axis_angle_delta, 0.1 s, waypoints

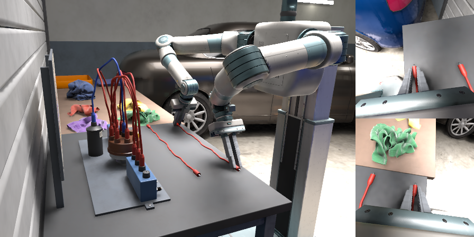R 394 -365 17, 1 -54 -84, -100 -2 0, 14. L 391 188 17, -1 54 -84, 100 1 0, 14. Base. Camera 964 982 471, -38 -88 -28, -92 39 2

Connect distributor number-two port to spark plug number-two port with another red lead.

right position: 1.5 0.2 2.5; rotation: 0.45 -0.20 0.87 0.6; gripper: 0.0
left position: 1.3 -0.1 2.3; rotation: -0.92 -0.40 0.04 0.1; gripper: 0.0
base: 0.0 0.0 0.0
